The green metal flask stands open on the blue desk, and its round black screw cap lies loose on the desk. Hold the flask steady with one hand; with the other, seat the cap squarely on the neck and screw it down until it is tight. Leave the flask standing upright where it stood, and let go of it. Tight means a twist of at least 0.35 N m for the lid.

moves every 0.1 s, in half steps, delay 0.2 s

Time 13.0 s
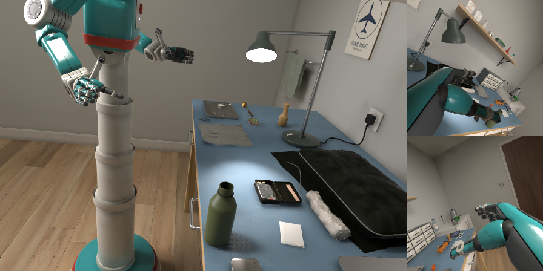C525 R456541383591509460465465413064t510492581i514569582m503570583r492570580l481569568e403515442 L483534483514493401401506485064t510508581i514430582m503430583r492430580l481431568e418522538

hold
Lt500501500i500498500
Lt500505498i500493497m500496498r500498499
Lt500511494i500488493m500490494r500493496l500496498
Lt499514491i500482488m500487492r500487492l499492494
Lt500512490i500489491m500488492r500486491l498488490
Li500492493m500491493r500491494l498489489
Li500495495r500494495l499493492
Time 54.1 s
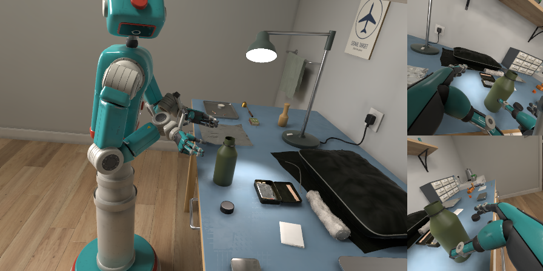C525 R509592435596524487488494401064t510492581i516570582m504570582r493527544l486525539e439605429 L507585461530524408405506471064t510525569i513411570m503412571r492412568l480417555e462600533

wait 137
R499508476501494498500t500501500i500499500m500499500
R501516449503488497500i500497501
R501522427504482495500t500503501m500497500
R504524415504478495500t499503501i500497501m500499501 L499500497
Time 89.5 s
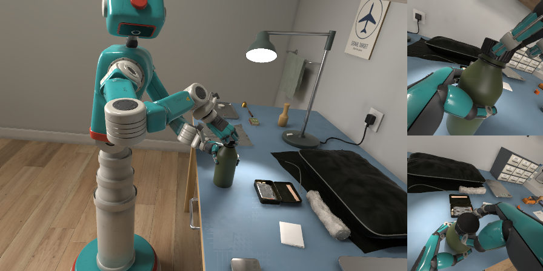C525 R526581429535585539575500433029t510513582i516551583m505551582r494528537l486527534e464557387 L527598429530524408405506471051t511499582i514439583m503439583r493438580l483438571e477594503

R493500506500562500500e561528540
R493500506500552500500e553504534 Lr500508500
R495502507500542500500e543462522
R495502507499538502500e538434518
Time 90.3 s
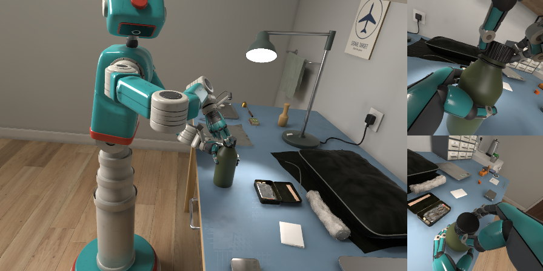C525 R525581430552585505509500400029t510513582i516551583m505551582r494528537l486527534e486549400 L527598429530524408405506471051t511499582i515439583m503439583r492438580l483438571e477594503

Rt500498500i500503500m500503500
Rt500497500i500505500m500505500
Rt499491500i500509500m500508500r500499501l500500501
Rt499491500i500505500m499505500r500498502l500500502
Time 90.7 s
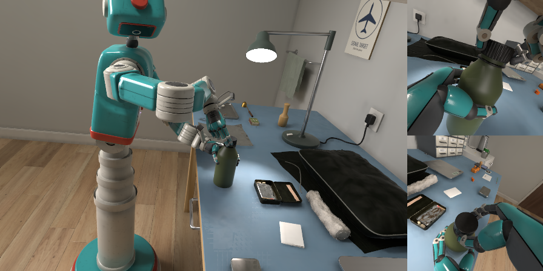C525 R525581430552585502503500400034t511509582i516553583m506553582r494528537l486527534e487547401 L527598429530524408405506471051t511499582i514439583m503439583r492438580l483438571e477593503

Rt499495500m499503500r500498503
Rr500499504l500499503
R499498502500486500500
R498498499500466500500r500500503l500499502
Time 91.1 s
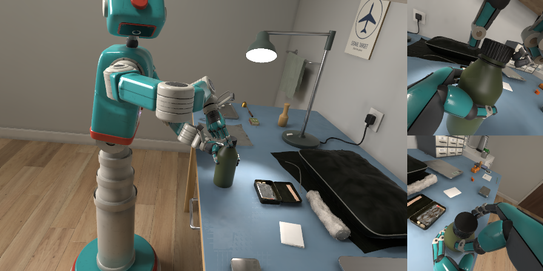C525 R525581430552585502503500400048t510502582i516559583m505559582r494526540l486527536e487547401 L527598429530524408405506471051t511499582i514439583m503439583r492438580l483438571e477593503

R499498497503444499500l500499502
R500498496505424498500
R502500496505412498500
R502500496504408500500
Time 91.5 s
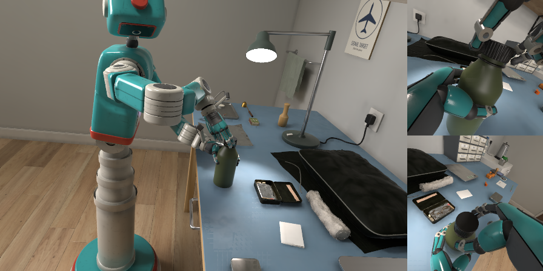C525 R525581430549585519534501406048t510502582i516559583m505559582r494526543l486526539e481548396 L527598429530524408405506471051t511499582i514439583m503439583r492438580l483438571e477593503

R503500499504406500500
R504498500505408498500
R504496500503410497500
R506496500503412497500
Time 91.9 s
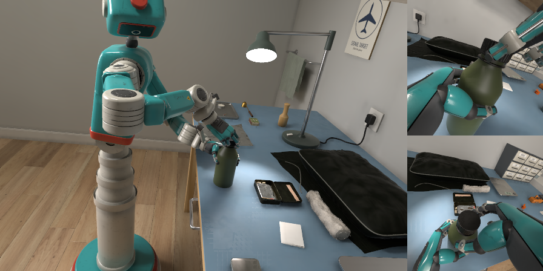C525 R525581429521583551589505455048t510502582i516559583m505559582r494526543l486526539e460551386 L527598429530524408405506471051t511499582i514438583m503439583r492438580l483438571e477593503

R506498502503414497500
R505498504503414497500
R504496506502412496500
R506496507504408495500e571494527
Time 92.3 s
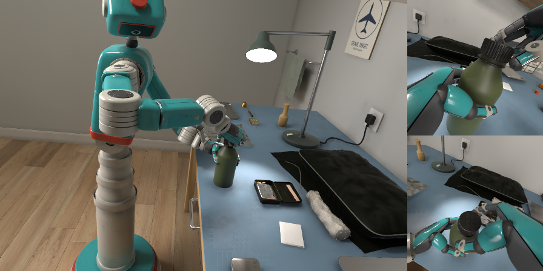C525 R526581429487582556598504517048t510502582i516559583m505559582r494526543l486526539e463551387 L527598429530524408405506471051t511499582i514438583m503439583r492438580l483438571e477593503

R503496508504406495500e585494541
R503494508502408496500
R501496507502414496500
R500498506503430499500
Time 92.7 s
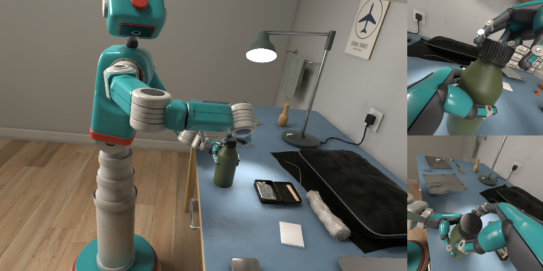C525 R527581430459582541572501569048t510502582i516559583m505559582r494526543l486526539e475550392 L527598429530524408405506471051t511499582i514439583m503439583r492438580l483438571e477594503

R498498506501452498500t500509500i500492500m500490500
R497498503500476500500t500511500i500490500m500488500
Rt500510500i500490500m500489500
Rt500503500m499500500
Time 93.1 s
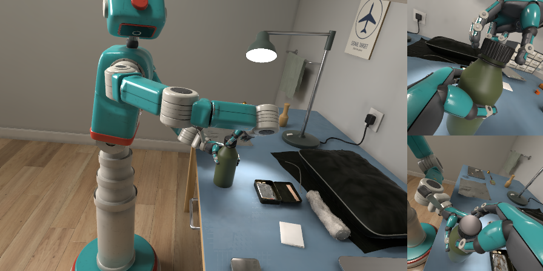C525 R527581430446582520534499594039t510506582i516555583m505554583r494526543l486526539e489551404 L527598429530524408405506471051t511499582i514439583m503439583r492438580l483438571e477594503

Rt500504499i499497499m499496499
Rt501513497i499493498m499492497r500500499l501500499
Rt502521494i499489497m500488496r500500498l501500498
hold
R497500501498506499500t502521494i499488497m500487496r500500498
R496498500498516499500r500500498l500500498 Li499527497r501508500
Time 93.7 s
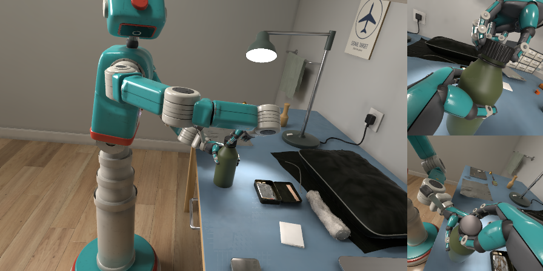C525 R527581430446582520533499594030t510511582i516550583m504552582r494526542l486526538e490551405 L527598429530524408405506471051t511499582i514438583m503439583r492438580l483438571e477594503

R496498500500530500500
R496498498500544500500r500500498
R494498498500552500500
R494500498500556500500r500500498l500500498e449494460
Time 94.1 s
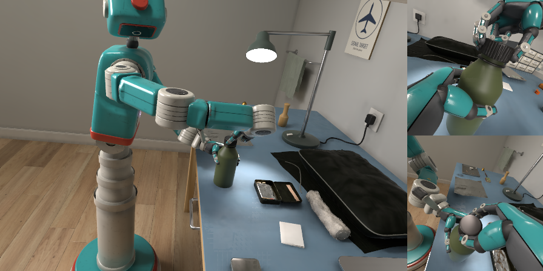C525 R527581430451582530552500585029t510511582i517550583m505551582r494526540l486526536e484551399 L527598429530524408405506471051t511499582i514439583m503439583r493438580l483438571e477594503

R494500500500556500500
R494500500500556500500
R494500498498556499500
R494500498498556499500
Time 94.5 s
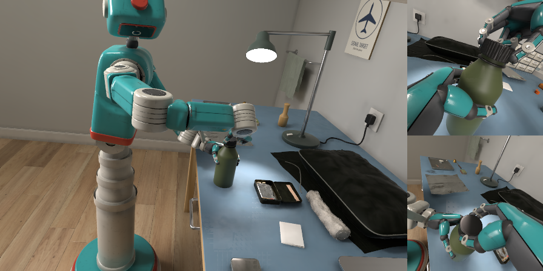C525 R527581430467582547582500558029t510512582i517550582m505552582r494526538l486526534e473550391 L527598429530524408405506471051t511499582i515439583m503439583r493438580l483438571e477594503

R494500500500552500500
R494500500500544500500
R496500500500530500500
R496498500500514500500
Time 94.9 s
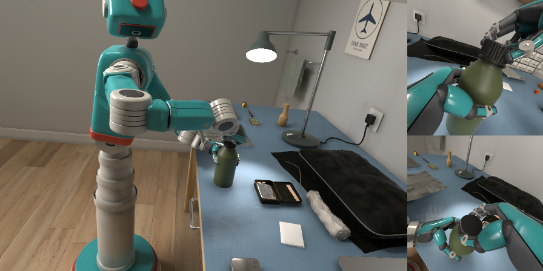C525 R527581430486582555597500524029t510512582i517550583m505552582r494526538l486526534e464551387 L527598429530524408405507471051t511499582i515439583m503439583r493438580l483438571e477594503

hold
R497500501
hold
Rt504529489i497483496m499482494r499501500l500501500
Rt506541476i496475491m498475489
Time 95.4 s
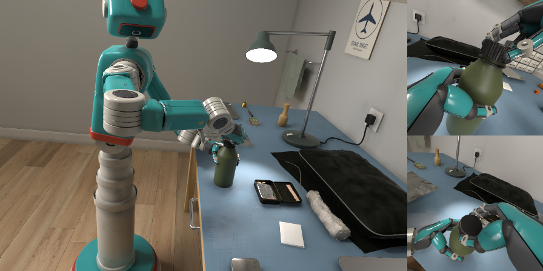C525 R527581430490582557598500518029t510512582i517550583m505552582r494526538l486526534e463551387 L527598429530524408405507471051t511499582i515439583m503439583r493438580l483438571e477594503

Rt507542473i496474489m498474487
R497502501r500501500l500501500
R497504501500504500500
R496504500500514500500r500501499
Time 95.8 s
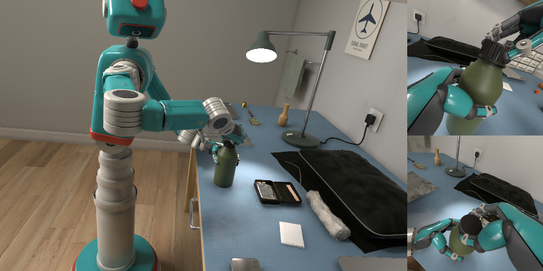C525 R527581430490582557598500518028t510512582i518549583m506551582r493527538l486527534e463551387 L527598429530524408405507471051t511499582i515439583m503439583r493438580l483438571e477594503

R494504500499526502500
R493504501497538501500
R493504501497544501500
R493504501499546502500
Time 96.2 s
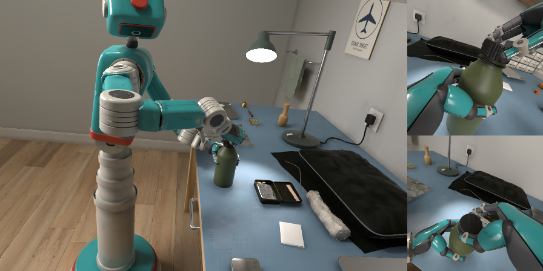C525 R527581430498582557600500504028t512513582i518549583m505551582r493528537l486527534e461551386 L527598429530524408405507471051t511499582i515439583m503439583r493438580l483438571e477594503

R493504501499548502500 Lt503449479l500499500
R495504502499548502500
R495504502500550500500
R495504502500550500500 Ll499502501
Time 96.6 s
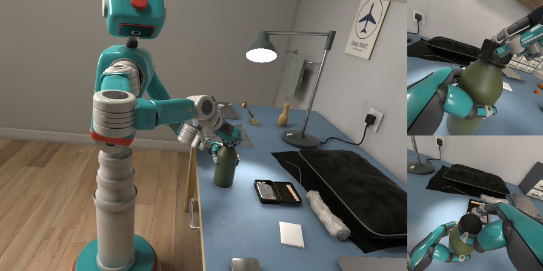C525 R526581430519582554594500467028t511513582i518549583m506551582r493528537l486527534e458552386 L527598429530524408405507471051t511499582i515439583m504439583r493438580l483437570e477594503

R495504502499550502500
R495504502499550502500
R495504502498550499500e541492510
R495504502498550499500
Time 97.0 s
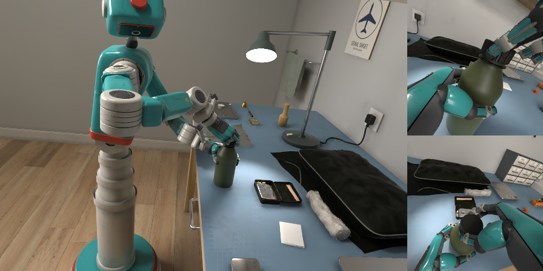C525 R526581430534582546580500440027t509513582i519548583m506552582r493528537l486527534e461551386 L527598429529524407404507472051t511499582i515439583m504439583r493438580l482438571e477594503

R496504500498546499500 Lt504449479r499508500l501502501
R496504500499540502500t512539474i494475489m496472486
R496504500499530502500
Rt515539473i494475488m496471485 L503504508
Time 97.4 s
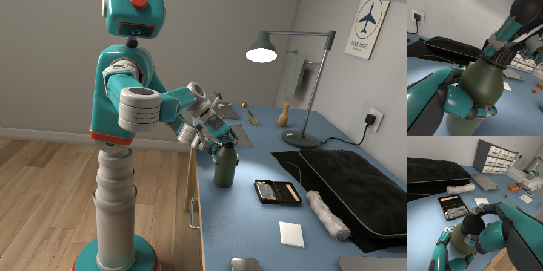C525 R526581430548582533557500418025t504515581i520547583m507553583r493528537l486527534e470550390 L527598428529524407404507472051t510500582i516439583m504439583r493438580l483438571e477593503

hold
hold
R494506498497516501500
R494506500497528501500e530492516
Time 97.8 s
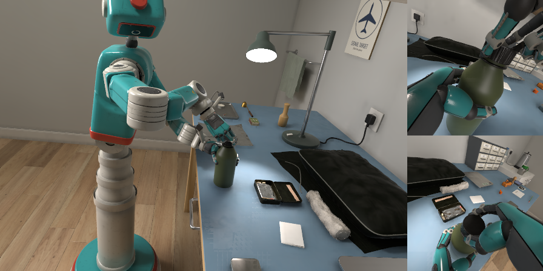C525 R526581430550582529550500413026t504515581i518548583m506553583r493528537l486527534e474549391 L527598429529524407404507472051t510500582i516439583m504439583r493438580l483438571e477594503

R496504500497530501500 L503504508499496502500
R496504500500530500500
R496506498500522500500
Lt506449479i497527497l501502501
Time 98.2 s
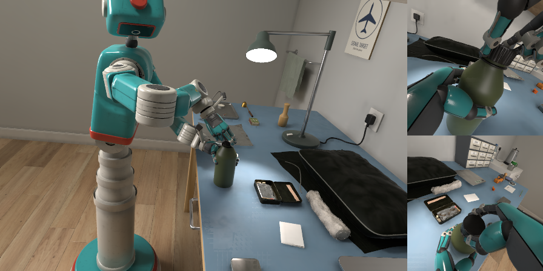C525 R526581430554582521536500407026t503515580i518548583m506553583r493528537l486527534e478548394 L527597429529524407404507472051t510500582i516439583m504439583r493438580l483438571e477594503

Rt517540473m497471484
hold
Rt515533483i495479491m497476489
Rt506513498i498493499m499491498
Rt500499500i500501500m501501500
R494504500t500497500i500503500m502503500
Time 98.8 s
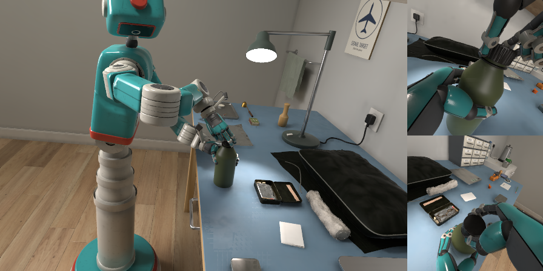C525 R526581430555581518531500405026t502514580i518547583m505553583r493528537l486527534e480548395 L527598429529524407404507472051t511500582i515439583m504439583r493438580l484438571e477594503

Rt499496499i499504499m500505499
Rt503486500i498511499m499511499r500500502l500500501
Rt505489501i497512499m498506499r500499502l500499504
Rt506493502i497508500m498502500r500500504 Lm499515497r501509500l501501500
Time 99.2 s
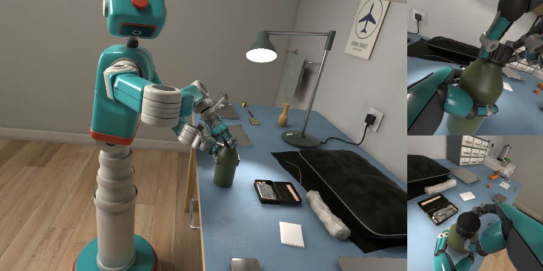C525 R526582430555582517529500404035t502510580i519553583m507557583r493528537l486527534e480548395 L527598429530524408405507471051t513499582i514439583m504439583r492438580l484439571e477594503

R499498502500498500500t504499501i498501500r500500503l500500501 Lt501459488i499522499m499512498r501507500l500501500
R498494499500490500500r500500502l500500501 L498498504t500485500i499507501m500504500r500502500l500501500
R496488498500480500500t502500500i500499500m500501500r500500501 Lt500501500i500499500m500499500r500499500l500499500e510494502
R496484498500470500500t501499500r500500501 L497496501t500503500i500497500m500497500r500496500l500497499
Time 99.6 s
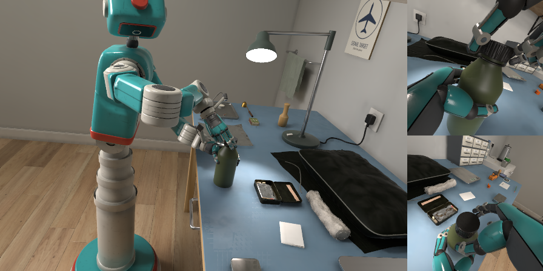C525 R526581430554582519532500405051t509501582i516562582m505561583r493527541l485527537e479548395 L528598429530524408405507471051t513500582i514438583m503439583r492438580l484439571e477594504

R496480498498462499500t501498500i500502500m500502500r500500501 L497494501t499500500i500499500m500498500r500498500e512490503
R496478498498458499500r500500501l501500501 Lt500501500i500498500m500497500r500497500l500497499e512490503
R498478499500460500500t500498500 L497496503t500505500i500495499m500493500r500494500l500495497
R498482499500466500500 Lt499515495i500481490m500484494r500485494l499488492
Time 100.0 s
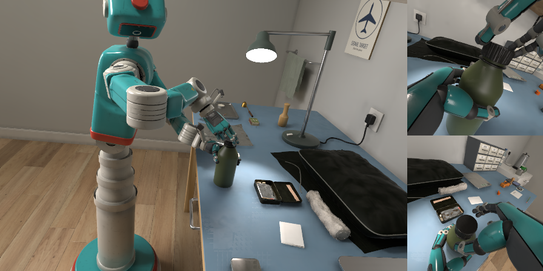C525 R525578429549582530552500415054t510499582i516563582m505563583r493527542l485526538e473548391 L528597429530524408405506471057t513503582i514435583m503436583r492435580l484437570e478593504

R498486499500474500500 Lt497517492m499486493r500487494
R498492499500486500500r500499501 Lt497510494i500490494r500491495
R497496501 Li501500500l498493494
Li500503502
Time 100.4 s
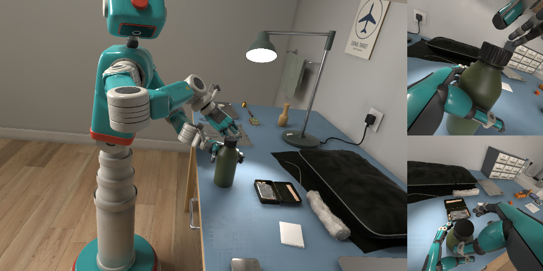C525 R525575429541582540571500429056t510498582i516563582m505563583r493527543l486526539e464549387 L527597429530524408405506471064t510519576i514417574m503421577r492421575l482427564e479592505

Li500502501m500499500
Rl500499500
Ll500499499
hold
hold
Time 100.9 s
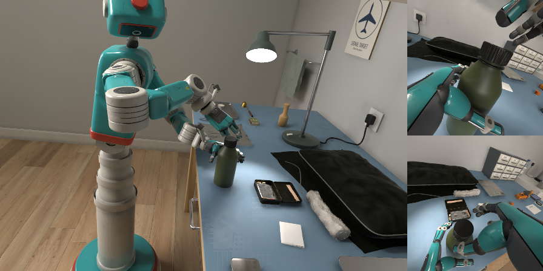C525 R525575429540582540571500429056t510498582i516563582m505563583r493526544l486525539e464549387 L527597429530524408405506471064t510519575i514420575m503419576r492419574l481423561e479592505

hold
Re502510501 Le502498496
hold
Re502514501 Le502498496
hold
Re504518502 Le502498496
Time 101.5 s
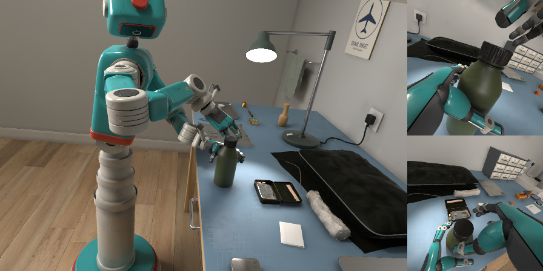C525 R525575429541582540571500429056t510498582i516563582m505563583r493526544l486525539e464550387 L527597429530524408405506471064t510519575i514420575m503419576r492419574l481423561e479592505

hold
Re503520503
Re505524504
Re505528504
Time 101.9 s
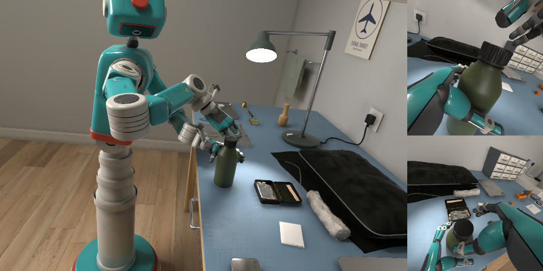C525 R525575429541582540571500429056t510498582i516563582m505563583r493526544l486525539e465554387 L527597429530524408405506471064t510519575i514420575m503419576r492419574l481423561e479592505

Re505528504
Re506534507
Re507540509
Re509550515
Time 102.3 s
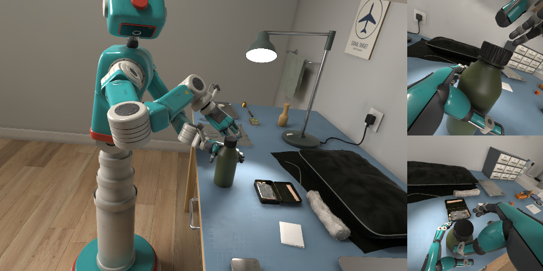C525 R525575429540582540571500429056t510498582i516563582m505563583r493526544l486525539e466560388 L527597429530524408405506471064t510519575i514420575m503419576r492419574l481423561e479592505

Re513560522
Re515566532
Re517568539
Re512550533
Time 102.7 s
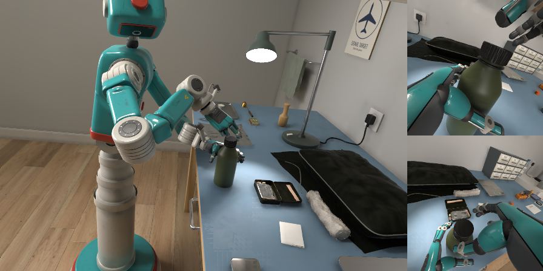C525 R525575429540582540571500429056t510498582i516563582m505563583r493526544l486525539e467569391 L527597429530524408405506471064t510519575i514420575m503419576r492419574l481423561e479592505

hold
hold
hold
R490504492506496496500t500499500i500501500m499502500 L495496513t500501499i500499499m500499499r500499499l500498498e513494516
